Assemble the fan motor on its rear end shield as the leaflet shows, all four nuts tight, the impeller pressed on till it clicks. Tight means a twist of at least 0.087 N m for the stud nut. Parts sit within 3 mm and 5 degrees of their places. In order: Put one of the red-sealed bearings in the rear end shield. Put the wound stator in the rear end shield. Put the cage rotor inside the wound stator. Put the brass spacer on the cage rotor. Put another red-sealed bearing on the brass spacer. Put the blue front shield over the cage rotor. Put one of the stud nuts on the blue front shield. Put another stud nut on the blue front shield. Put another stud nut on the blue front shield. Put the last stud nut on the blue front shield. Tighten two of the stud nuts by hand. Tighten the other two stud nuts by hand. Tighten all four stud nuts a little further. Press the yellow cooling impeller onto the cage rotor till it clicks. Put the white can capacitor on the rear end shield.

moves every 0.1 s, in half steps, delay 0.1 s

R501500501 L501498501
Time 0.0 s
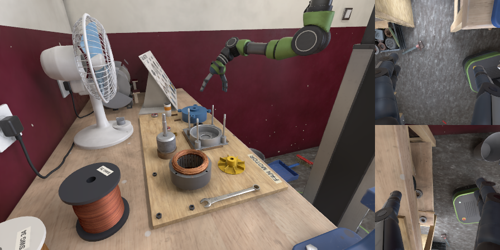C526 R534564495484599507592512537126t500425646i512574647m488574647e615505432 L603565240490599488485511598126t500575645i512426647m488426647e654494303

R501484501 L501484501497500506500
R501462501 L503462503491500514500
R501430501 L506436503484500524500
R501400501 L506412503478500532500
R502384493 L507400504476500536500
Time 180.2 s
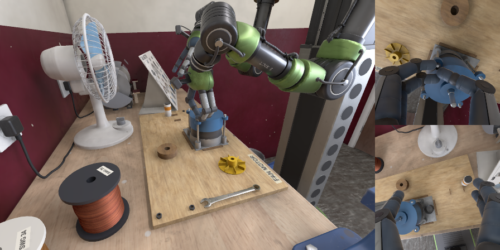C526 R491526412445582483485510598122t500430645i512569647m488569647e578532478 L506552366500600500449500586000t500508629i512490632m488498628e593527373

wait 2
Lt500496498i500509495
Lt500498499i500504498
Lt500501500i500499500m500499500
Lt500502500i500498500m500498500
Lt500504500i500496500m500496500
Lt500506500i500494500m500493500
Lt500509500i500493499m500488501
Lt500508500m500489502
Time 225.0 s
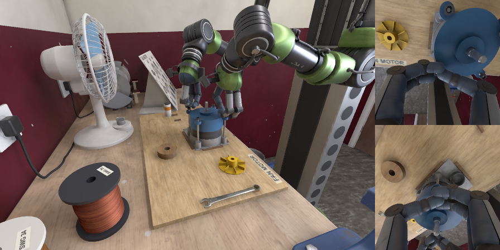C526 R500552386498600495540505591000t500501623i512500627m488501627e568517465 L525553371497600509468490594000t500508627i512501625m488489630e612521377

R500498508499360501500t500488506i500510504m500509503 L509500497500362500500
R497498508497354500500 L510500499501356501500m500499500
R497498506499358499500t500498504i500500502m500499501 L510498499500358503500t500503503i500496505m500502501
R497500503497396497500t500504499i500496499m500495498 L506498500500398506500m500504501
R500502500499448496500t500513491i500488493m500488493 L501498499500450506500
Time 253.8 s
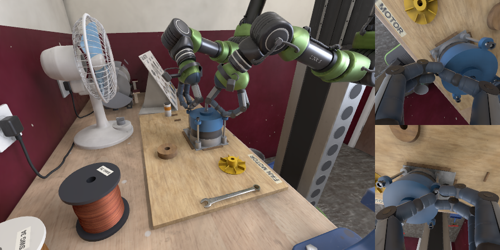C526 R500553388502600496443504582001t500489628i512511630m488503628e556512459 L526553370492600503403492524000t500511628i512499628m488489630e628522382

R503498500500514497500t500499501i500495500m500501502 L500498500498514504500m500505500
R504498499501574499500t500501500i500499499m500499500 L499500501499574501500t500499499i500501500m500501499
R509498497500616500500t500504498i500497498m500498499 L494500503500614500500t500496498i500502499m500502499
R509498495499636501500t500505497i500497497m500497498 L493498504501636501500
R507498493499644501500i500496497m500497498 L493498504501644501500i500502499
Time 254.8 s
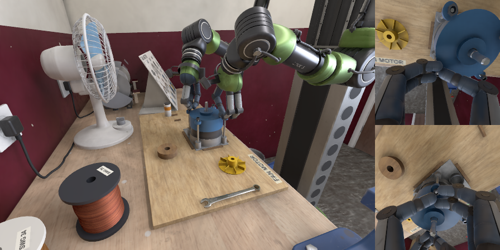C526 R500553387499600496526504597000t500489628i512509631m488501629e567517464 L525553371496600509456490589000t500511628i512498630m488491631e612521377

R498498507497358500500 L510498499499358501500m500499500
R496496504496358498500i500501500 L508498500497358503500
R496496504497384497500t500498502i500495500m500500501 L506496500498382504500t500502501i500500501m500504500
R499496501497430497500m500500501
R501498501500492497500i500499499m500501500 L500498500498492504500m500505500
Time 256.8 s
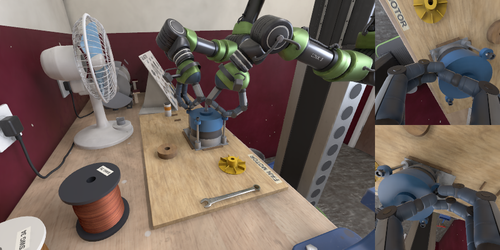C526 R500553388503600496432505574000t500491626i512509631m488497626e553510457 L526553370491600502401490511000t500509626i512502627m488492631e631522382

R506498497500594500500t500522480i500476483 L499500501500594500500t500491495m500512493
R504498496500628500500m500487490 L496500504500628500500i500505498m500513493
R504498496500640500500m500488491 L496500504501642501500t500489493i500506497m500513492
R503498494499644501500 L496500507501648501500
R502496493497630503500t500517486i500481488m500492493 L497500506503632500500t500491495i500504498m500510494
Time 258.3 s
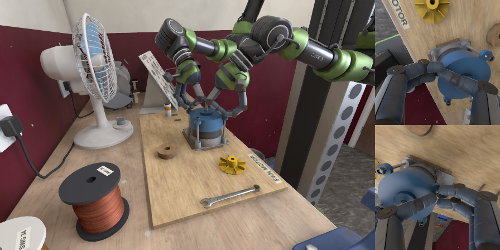C526 R500552388504600496430505572001t500490628i512511631m488507629e553509457 L526553370490600501401490508000t500509627i512501627m488490631e631522382

Rm500502501 L504500502t500499499
hold
hold
R501498501500504500500t500504501i500495500m500496501 L501500501500504500500t500503502i500495503m500506499
R503498500500514500500 L501500501500514500500
R504500499501552501500t500505500i500497500m500495500 L501500501500550500500i500497503m500501499
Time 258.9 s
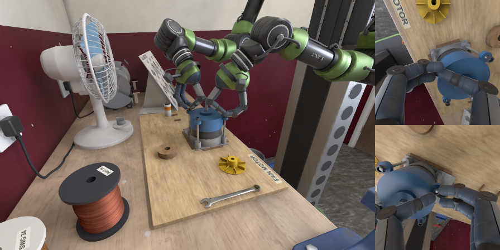C526 R500552388504600496430506571003t500489629i512510631m488509630e552509456 L526553370490600501401490507000t500509627i512500628m488491631e632522383

R506502497501592501500t500509493i500491494m500494496 L497502503500592500500t500499500i500502500m500502498
R506502497501624501500 L494502503500626500500
R504502496499640501500t500511493i500488493m500493496 L493502504501640501500
R503502494499646501500t500511493 L493502507503646500500t500497500
R503500494497636503500t500509495i500490495m500496498 L494500508503638500500t500498500
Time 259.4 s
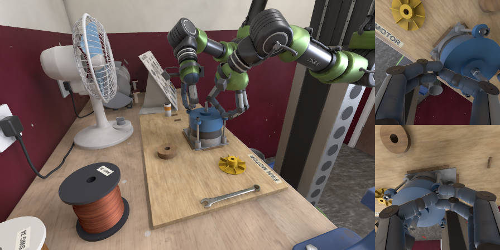C526 R500552387501600497487503599000t500492629i512510632m488502628e562515462 L526553370493600506425491566000t500510627i512499629m488492630e622522381

R501500499496558501500t500503498i500496498m500500499 L500500506503560500500t500499500m500501500
R504502504497464500500t500499500i500501500m500502500 L504502502501466501500t500501500i500499500m500501500
R503502509499392501500t500497500i500502500m500504500 L507502499500394500500t500503500i500498500m500499500
R501500510500362500500t500497500i500503500m500504500 L510500499500364500500
R498500507497356500500i500502500 L510500499499356501500
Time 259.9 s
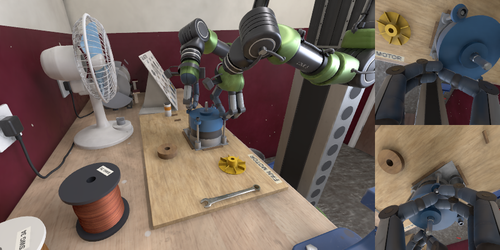C526 R500552387500600496512504599000t500491628i512510632m488502628e565516464 L525553371495600508443490582000t500510627i512499629m488491631e617522379

R496498504497360497500t500499501i500497499m500501503 L507498499500360503500t500502503i500498501m500502500
R497498503497394497500t500499501i500494499m500499503 L503498500498396504500t500503503m500505500
R500498503497444497500i500494499 L501496501498446504500
R503498500499514499500i500494499 L500498503498514504500t500498498i500502499m500502498
R504498499500574500500t500504497i500497497m500498498 L497498503500574503500t500496498
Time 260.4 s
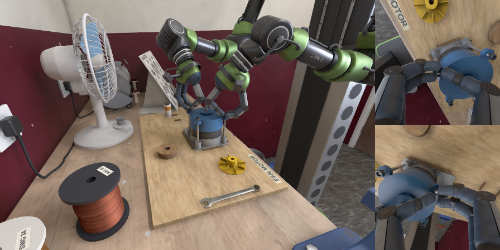C526 R500553388503600496432505573001t500489629i512509632m488504631e553510457 L526553370491600502401491511003t500515629i512496630m488492631e631522383

R507500496500616500500t500505497i500497497m500498498 L494498503500616500500t500495497i500504498m500503497
R509500495500636500500t500506497i500496497m500497498 L491498503501636501500t500498500i500502500m500501500
R506500494500644500500t500504499 L493496504501644501500i500501500
R504498493499646501500 L494498506503646503500m500502499
R503498494497586503500t500502499i500498499m500499500 L497498503503586500500m500501499
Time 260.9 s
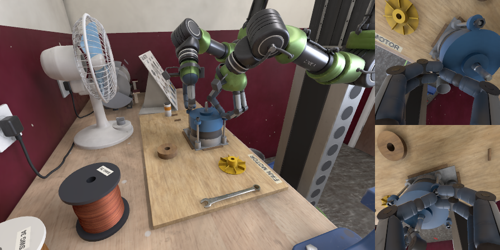C526 R500553387500600497503503600000t500491628i512509631m488502629e564515463 L525553371494600507436491576000t500512628i512499629m488493630e619522380

R503500500496490501500t500500499i500500499m500501501 L500498500503490500500t500500499m500500499
R503500506497410500500t500498500i500501500m500503500 L504498499501408499500t500501499i500499499m500499499
R501500507497368500500i500501500 L509498497500368500500i500499500m500499500
R498498507497358500500 L509498497499358501500
R497498506497358500500t500499500i500501500 L508498500499360501500i500499500
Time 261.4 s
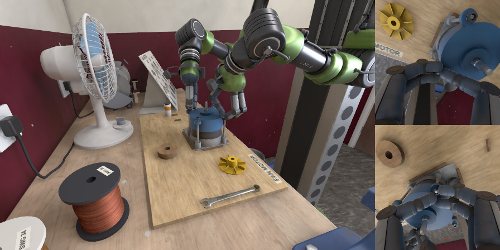C526 R501553387500600496497504600000t500490628i512510631m488503629e563515463 L525554371494600508432491572000t500512627i512499629m488492630e620522380

R496496504499382499500t500502499i500497498m500499500 L506498500498384504500t500502502i500498501
L503498500498430504500t500499500i500501500m500502499
R501496501499492499500i500497498 L501498501498492504500t500499500
R506498500499558499500t500502500i500497499m500499500 L499498501499558501500
R506500497500606500500t500502499i500496498m500498499 L497498503500606500500t500498500m500503499
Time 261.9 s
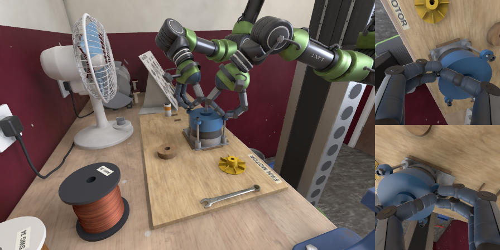C526 R500553388503600496433505574000t500491627i512509630m488503629e553510457 L526553370490600502401490512001t500513628i512499629m488492630e631522383

R507500496500632500500t500503498 L494498503500632500500t500499500
R506500494500642500500t500504498i500495498m500498499 L493498504501642501500
R504500493499646501500m500498499 L493498504501646501500t500499500i500501500
R503498494497610503500t500503499i500497499m500499500 L496496504503610500500m500501500
R504498499497520503500t500501500i500499500m500501500 L499498501503520500500t500500501i500499500m500499500
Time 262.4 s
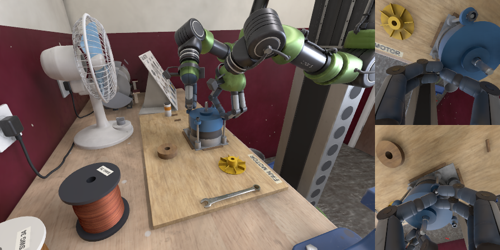C526 R500553387500600497518503598000t500490628i512509630m488502628e565516464 L525554371495600508449491585000t500512628i512499629m488493630e616522379

R503500503499432501500t500498500i500501500m500502500 L503498500501432499500t500502500m500499500
R501500507499378499500m500502500 L507500499500376500500
R498498507497358500500 L510498499500358500500
R496498507496356498500 L510498499499358501500
R496496504497370497500t500498502i500495500m500501502 L506496500498372504500t500498500i500501500m500502499
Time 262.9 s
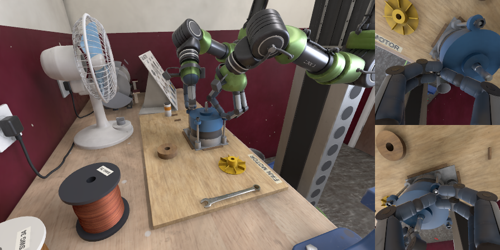C526 R501553387501600496482504598001t500489628i512510630m488503628e561514462 L526554371494600506421491561001t500514628i512499629m488492630e623522381

R497496503499416499500 L503498500498416504500
R501496501499472499500i500501500m500502502 L501498501498472504500m500502499
R506498500500540500500t500511493i500492494m500493495 L500498500499540501500m500502499
R507500499501594499500t500520484i500485489m500486490 L499498501500592500500t500499500i500501500m500503499
R507500496500626500500t500524476i500479484m500481484 L494498503501626501500
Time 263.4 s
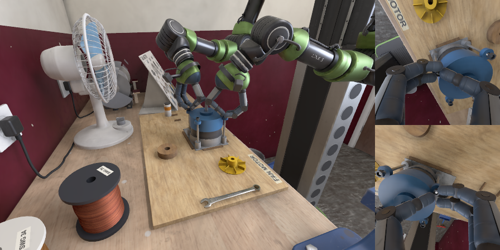C526 R500553388503600496438505578000t500489628i512509631m488504630e554510458 L526554370491600502402491518000t500512628i512500629m488492630e631522383

R506498494500640500500t500522479m500486489 L493498504501640501500
R506498494499646501500t500523479i500477484m500487490 L493498507501646501500
R504496496496630501500t500518486i500481489m500491493 L496498507501630501500m500501499
R504498499496550501500t500507496i500493497m500497498 L498498504503548500500m500501500
R504498504497456500500t500499500i500501500m500502500 L503498500501456499500t500501500i500499500m500499500
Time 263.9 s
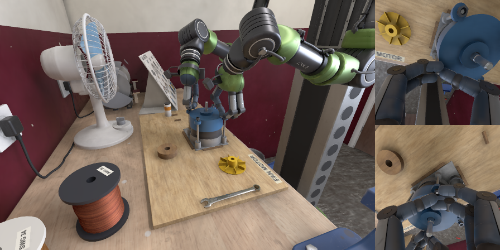C526 R500553386499600497530503595000t500491627i512510630m488496626e567517464 L525553371496600509461491591000t500512628i512500629m488493630e614521378

R504498507499388501500t500498500i500502500m500503500 L506500497500388500500t500503500i500497500m500498500
R503498509499362501500t500496500i500504500m500504499 L509500497500362500500t500504500i500496500m500497500
R498498507497358500500t500494501i500505500m500511501 L510498499499356501500t500505500i500495500m500496500
R496496504497362497500t500496502m500514503 L508496500497362503500t500506501i500488501m500495500
R494496503497398497500t500497502m500513504 L503496500498398504500t500505501
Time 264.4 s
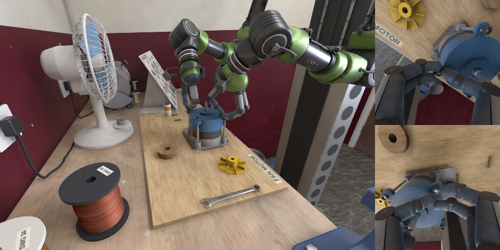C526 R501553388501600497467503594002t500487627i512513630m488501626e560514461 L526554370493600505413492549005t500515628i512497629m488490630e625522382

R499496501497442497500 L499496501498444507500t500503501i500491501m500497500
Rt500499501i500501501m500505502 Lt500499501
Lt500496501i500498501
hold
hold
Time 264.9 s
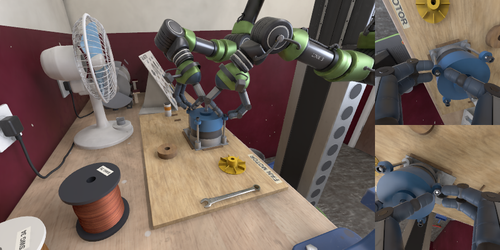C526 R500553388504600496429506570013t500484629i512515631m488514630e552509456 L526553370490599501401490507016t500518629i512486630m488486630e632522383

R499498501501502501500t500502499i500498499m500499500 L501498501499526499500
Rt500508495i500493496m500494497 L500498500499550499500t500495497i500505498m500505498
R500498503t500502499i500498499m500499500 L499496499500548500500t500497500i500504500m500503500
Rt500510494i500492496m500492496 Lt500492495i500506497m500506497
Rt500499503i500499502m500499502 Lt500483488i500513493m500513493
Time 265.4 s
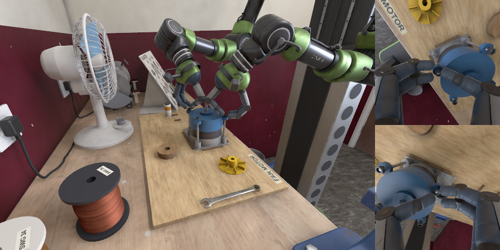C526 R500553388503600497429505571005t500489626i512511629m488511629e552509456 L526553370490600502404490527008t500513628i512488630m488488630e630522383

Rt500506497i500495498m500494498 L503498503t500498499i500502499m500502499
Rt500513491i500489495m500490495 Lt500493496i500505498m500506498
R501500501500502500500t500518487i500486492m500486492 Lt500489492i500505498m500510495
R501498501500504500500t500522480i500481487m500485490 L503500503500502500500t500481484i500513492m500517490
R501498501500514500500t500522480i500480487m500490494 L503500503500510500500t500479480i500513491m500519487
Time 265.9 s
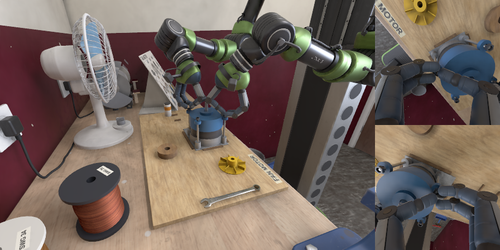C526 R500553388503600497430505571000t500491627i512510629m488501625e552509456 L526553370490599503405490531000t500509627i512496626m488491629e629522382

R501500501500554500500t500523479i500478486m500490494 L503500503500542500500t500477480i500511493m500521487
R503500500500598500500 L500500503500580500500
R503500497500630500500i500477486 L498500504501606499500i500509494m500522486
R503500497499642501500 L500500506501618499500
R502500496499646501500 L500500506500620500500
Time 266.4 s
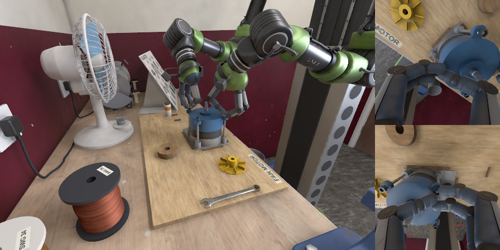C526 R500553387502600497469504595000t500492627i512510629m488497624e559513461 L525553370492600506423490563000t500509626i512503624m488490629e623522381

R500500497497630503500t500519485i500482489m500494495 L500500506501606501500t500482485i500506495m500518490
R501500501497548503500t500507496i500493497m500498499 L503500503500532500500t500493495i500502498m500507497
R501500507496456501500t500499500i500501500m500501500 L507502499501446499500t500501500i500499500m500499500
R501500510499390499500 L509502497500384500500
R500500511499362499500t500499500 L511502497500360500500m500499500
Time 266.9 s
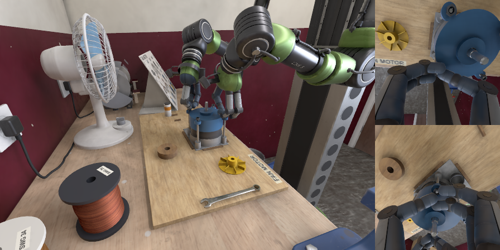C526 R500553386499600497528504596000t500491627i512510629m488498625e567517464 L525553371496600509458491590000t500509626i512503625m488490629e613521377

R497498508499354499500i500500501m500504500 L510498499499356501500t500498500
R497498506497358497500t500497502i500498501m500506506 L510498499498362504500t500503503i500494506m500502502
R498498504497400497500i500496501 L506498500498402504500t500503503m500503502
R500498503497454497500t500498502i500496501 L503498500500456506500i500495505
R503498500499526499500i500495500 L500500503500526503500t500502501m500505500
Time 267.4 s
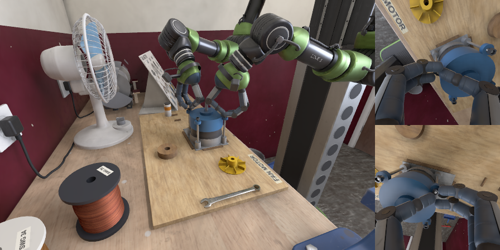C526 R500553388502600497437504577001t500488628i512509630m488503629e554510457 L526553370492600502402491516000t500512628i512498629m488491631e630522382

R506498497500584500500t500502499i500498499m500498499 L497500503499582501500t500497498i500502499m500502498
R507498496500622500500t500509494i500494495m500493496 L494498503500620500500t500496498
R507500496499638501500t500514490i500490493m500489493 L493498504501638501500
R506500494499644501500t500516487i500486490m500488491 L493496504501644501500i500502499m500501499
R504498493497640503500t500515489i500487491m500491494 L496496504503640500500t500499500
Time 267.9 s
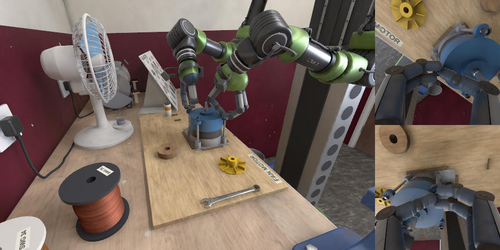C526 R500553387501600497486503599000t500490627i512508631m488499628e561514462 L526553371493600506424491565000t500511628i512498630m488492630e622522381

R506498497497568503500t500506497i500495497m500499499 L500496503503568500500i500501500m500501500
R507498502496472501500t500498501i500501500m500504502 L503498500503474500500t500501500i500499500m500500499
R507498507497398500500t500496502i500503501m500505502 L507498499500398500500t500502500i500497500m500499499
R505498509499364499500t500499501 L510498499500364500500
R501498507499356499500 L510498499499356501500
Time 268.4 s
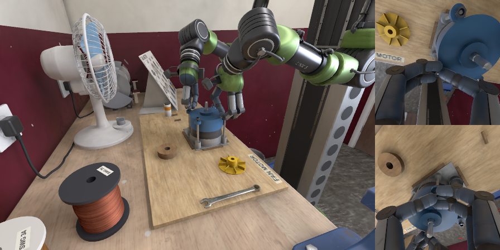C526 R500553387500600496514504599000t500490627i512507630m488500627e565516464 L525553371495600508445490583000t500511628i512498629m488491630e617522379

R496498504499358499500t500498502i500499500m500503503 L509498497499358501500t500502502i500499502m500500501
R494496503497390497500t500498502 L504498499498392504500m500504501
R499498501497440497500t500501499i500496498m500499500 Li500500501
R503498500499508499500t500502499m500498499 L500498503498506504500m500502500
R504498499500570500500t500503499 L499498501499568501500t500496498i500503498m500502498
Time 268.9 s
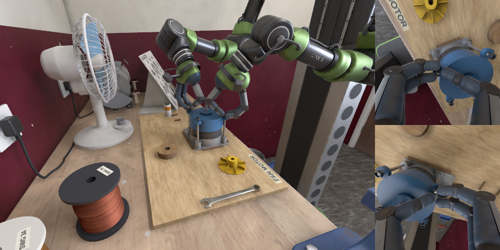C526 R500553388503600496433505574001t500488629i512508631m488503630e553510457 L526553370491600502401491511003t500514630i512496631m488493631e631522383

R506498497501612501500 L496498501500612500500t500495497i500504498
R506498494500634500500t500502499i500496498m500498499 L493498504501636501500t500495497m500503498
R504500493499642501500t500503499 L493498504501644501500t500498499m500502498
R503500492497646503500t500504498i500496498m500498499 L494498506501646501500t500498500
R500500494497594503500t500502499i500498499m500499500 L497498503503594500500t500499501i500499500m500502499
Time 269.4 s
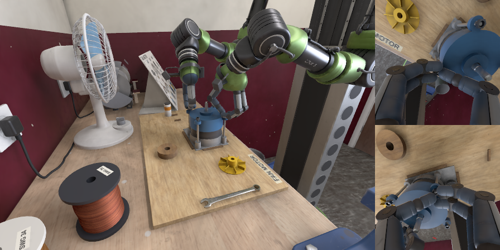C526 R500553387501600497501503600000t500489628i512508630m488501629e563515463 L526553371494600507435491575000t500510627i512499629m488493631e620522380

R500500500497500503500t500499500i500499500m500501500 L500498500503502500500t500500501i500496501m500500499
R500500506499416501500t500498500i500501500m500502500 L503500497501416499500t500502502i500492501m500498499
R500500508500370500500m500503500 L509500497499370499500i500491501m500497499
R498498507499356499500m500502500 L510500499500358500500t500502502
R497498506499356499500i500501500 L510498499499358501500m500498500
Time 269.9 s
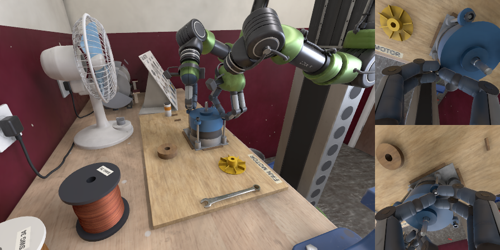C526 R500553387500600497500503600000t500488627i512509630m488502629e564516463 L525553371494600507433491574002t500511628i512493630m488491630e620522380

R496496504497378497500t500502502i500495500m500501502 L507498499498380504500t500501501i500505501m500504501
R499496501497424497500t500501500i500497499m500499500 L504498502498426504500i500505500
R501496501499484499500m500499500 L501498501498484504500i500505500m500505500
R506498500500552500500t500502499i500497498m500497499 L499498501499550501500t500496498i500502498m500502498
R507500499500602500500 L497500503500600500500t500495497i500501498m500502497
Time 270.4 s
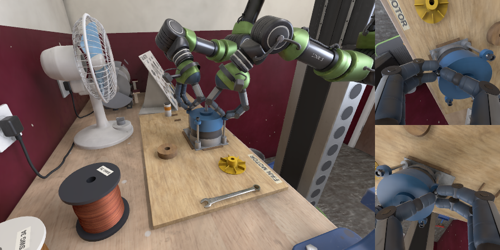C526 R500553388503600496433505574000t500489628i512508631m488503630e553510457 L526553370490600501401490512003t500513630i512494631m488492632e631522383

R507500496500630500500 L494498503500630500500t500494497i500502498m500503498
R506500494499642501500t500503499i500496498 L494498506501642501500t500497499i500501500
R504500493499646501500m500498499 L494498506503646500500
R502498493497616503500t500502499i500497499m500499500 L497498506503618500500t500499500m500502499
R501498499497528503500t500501500i500499500m500500499 L500500500503530500500t500501500m500501499
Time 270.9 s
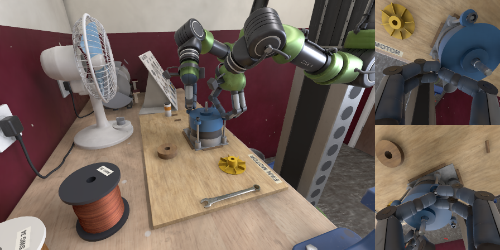C526 R500553387500600497517503599000t500489628i512508631m488501629e565516464 L525553371495600507447491584000t500509628i512496629m488492631e616522379

R501500504499440501500t500499500i500501500m500502500 L504500499500440500500t500502500i500498500m500499500
R501500507500380500500t500497500i500502500m500503500 L507500496500380500500
R500500506499360499500 L509498497500360500500
R497498506497358497500 L510498499499356501500
R496496504497368497500 L508498500498366504500
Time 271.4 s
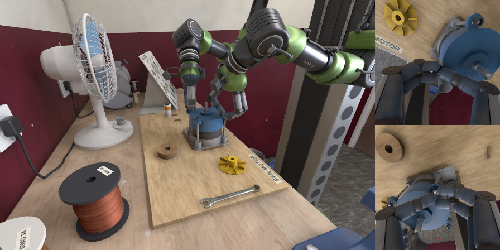C526 R500553388500600497485503599001t500487628i512509631m488502629e562515462 L526553371494600506423491564001t500512628i512494629m488491631e622522381

R497496503497406497500 L504498502497408506500
Rt500501501m500506501 L501498501500452506500
Rt500502501m500507501
hold
Lt500498500
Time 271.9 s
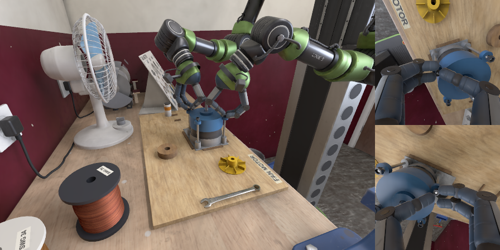C526 R500553388504600497430505571004t500487629i512510631m488507630e552509456 L526553370490599501401490507002t500511628i512494630m488491631e632522383

Lm500499499
Rt500504501i500494500m500496501 Lt500497502i500502501m500502499
R501498501500504500500 L501500501499504499500t500497502m500501499
R503498500501530501500t500499500m500495500 L501500501499530499500t500501501i500499501
R504500499501574501500t500503497i500496496m500498498 L500502500499572499500t500499498i500501499m500504498
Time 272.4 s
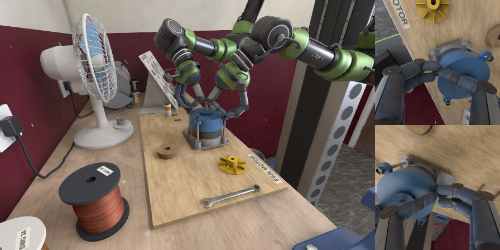C526 R500552388504600497431505572000t500490630i512508633m488507631e552509456 L526553370490599501401490509000t500509629i512495630m488490631e632522383

R506502497501612501500t500504497i500496496 L497504500500612500500t500496497i500503498m500506497
R507502496499634501500t500506498i500496497m500499499 L494502503501634501500m500505498
R506500494499642501500i500495497 L494500506501644501500t500494498m500505498
R503500494497646503500t500506498i500494497m500498500 L496500507503648500500t500494497i500502499m500506498
R502500496497602503500t500503498i500496498m500499499 L497500506503604500500t500497499i500501500m500503499
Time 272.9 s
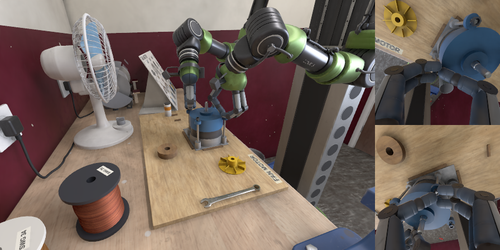C526 R500553387500600497510503599000t500491629i512508632m488505629e563515463 L525553371494600507441491580000t500510628i512498629m488491631e620522380

R503500500497510503500t500500499i500499500m500501500 L501502501503512500500t500501500i500499500m500501499
R503502506499424501500t500498500i500501500m500503500 L504502499500426500500t500502500i500498500m500499499
R503502509499374499500t500497500 L509502497500374500500i500497500
R500500508499358499500i500502499 L510500499499358501500t500502500m500499500
R497498508499356499500 L510498499499358501500
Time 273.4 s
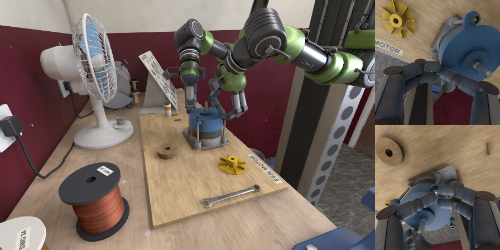C526 R500553387500600497491503600002t500489629i512509632m488506629e564516463 L526553371494600507427491568001t500511628i512496629m488490630e619522380

R497496506497374497500i500496498m500499501 L506498500498376504500t500501501i500500502m500505500
R497496503497420497500t500503499i500495498m500499500 L503498500500420506500t500501501
R500498500499478499500 L501498501498478504500t500501501m500505500
R504498499500546500500t500504498i500496498m500499499 L499498501499546501500t500497499i500501499m500502499
R507500499500598500500i500496498m500498499 L497500503500596500500i500502498m500502498
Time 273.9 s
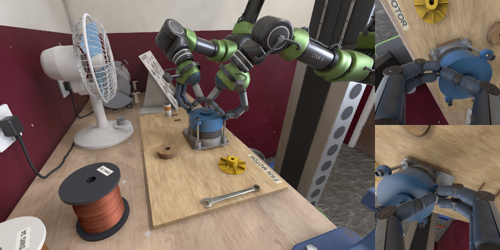C526 R500553388503600496435505576000t500489628i512508631m488506629e553510457 L526553370491600502401491514002t500513629i512496631m488493631e631522383

R507500496500628500500t500503498i500495497 L494498503501628501500t500496498m500502498
R506500494500640500500t500504498 L493498504501640501500t500497499
R504500493499646501500i500494497m500498499 L494498506501646501500t500498500i500501500
R503498494497624503500t500503499i500496498m500499500 L496498504503624500500
R503500497496540501500t500501500i500499500m500501500 L499498501503540500500t500501500m500501499
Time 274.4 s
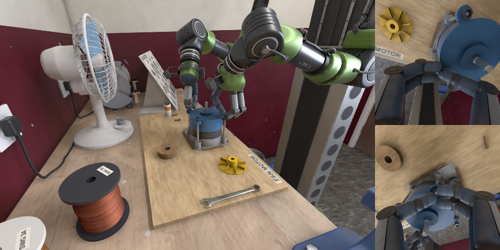C526 R500553387499600497524503597000t500490628i512508631m488504628e565516463 L525553371495600508454491588000t500510627i512497629m488493631e617522379

R503500503497448500500t500499500i500501500 L503500497501448499500t500502500i500499500m500499500
R501500507500384500500t500498500m500502500 L506500497500384500500t500503500i500498500
R500498508499360501500 L510500499500360500500m500499500
R498498507497356500500 L510498499499358501500
R497498506497364497500t500498501i500496499m500499502 L508498500500366503500t500502502i500498502m500501500
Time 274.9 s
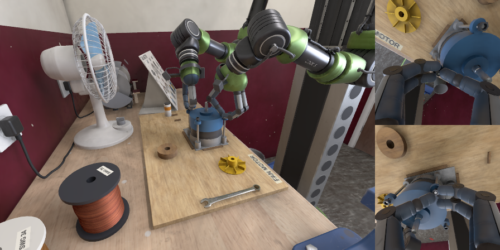C526 R500553388500600497476503597002t500488628i512509631m488505628e562515462 L526554370493600506418491556002t500513627i512496629m488491631e622522381

R497496503499406496500t500502499i500497498m500500501 L504496502498406504500t500498500i500501500m500503498
R499496501499458496500 L501498501498458504500t500498500
R501496499499528499500t500504499i500496498m500499499 L499498501499526501500
R506498497500584500500t500503499 L499498501499584501500i500502500m500503499
R509500497501622501500t500503499i500496498m500498499 L496498501501622501500
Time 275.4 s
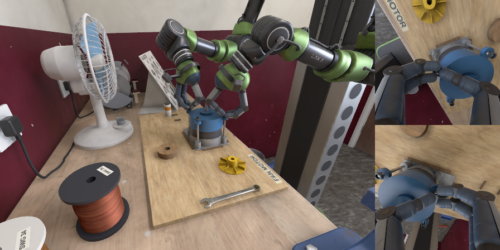C526 R500553388503600496442505581000t500489628i512508630m488505629e554510457 L526554370491600502403491522000t500512628i512496629m488493630e631522383

R507500496500638500500t500504498i500495497m500498499 L493498504501638501500t500499500i500501500
R506500494499644501500m500498499 L494498506501644501500t500498500
R504500493497640503500 L494498506501640501500i500501499m500503498
R503500497497568503500t500502499i500498499 L497498503503568500500i500499500m500502499
R504500502499472501500t500499500i500501500m500501500 L501500499503472500500t500500501i500496501m500499499
